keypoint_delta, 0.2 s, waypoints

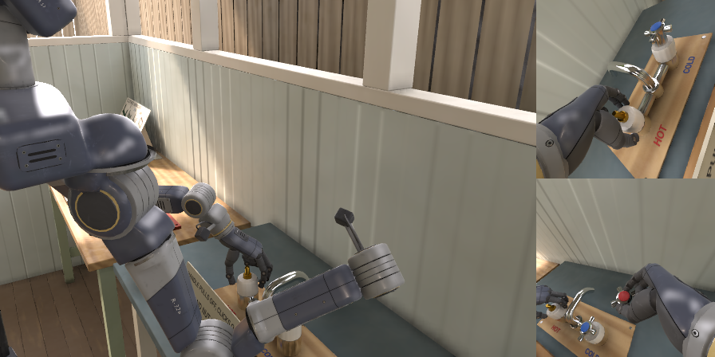R 159 520 824, -42 70 57, 80 0 59, 12, tips 14 28 124, 15 64 125, 6 45 62, -10 43 55, -22 42 51. L -54 657 1033, 0 100 0, -100 0 8, 58, tips 15 -11 125, 24 -83 125, 6 -83 125, -10 -40 65, -22 -39 59. Base. Camera 740, 0 35 94, 100 0 0

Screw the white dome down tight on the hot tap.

R501500500509500506490500492t505538483i508463480m500500500r500500500l500500500 L501500500519501449479501554t500497500i500503500m500503500r500500499l500500500 B500500500
